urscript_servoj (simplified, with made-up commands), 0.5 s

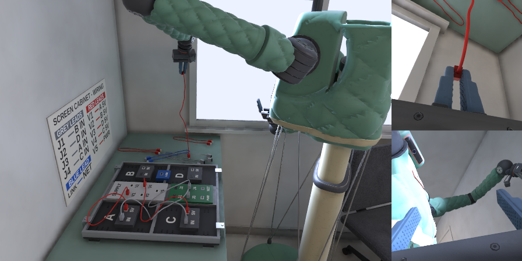R joints -45 29 -11 131 -8 76 58, 244 -190 1178, 20 47 86, 98 -15 -14, 110. L joints 119 38 -117 125 86 -49 -138, 661 19 1337, 30 -33 -90, 74 68 0, 11. Torso joints 932. Base. Camera -108 1272 1664, 44 -80 -41, -88 -48 1
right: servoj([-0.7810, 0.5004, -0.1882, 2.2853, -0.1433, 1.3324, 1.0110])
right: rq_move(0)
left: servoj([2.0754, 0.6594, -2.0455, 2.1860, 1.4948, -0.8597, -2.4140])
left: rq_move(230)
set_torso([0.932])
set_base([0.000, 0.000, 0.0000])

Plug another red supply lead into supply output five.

right: servoj([-0.7804, 0.5007, -0.1877, 2.2860, -0.1426, 1.3306, 1.0117])
left: servoj([2.1581, 0.8033, -2.0368, 2.2805, 1.5833, -0.9285, -2.4825])
left: rq_move(255)
set_base([0.000, 0.000, -0.0005])
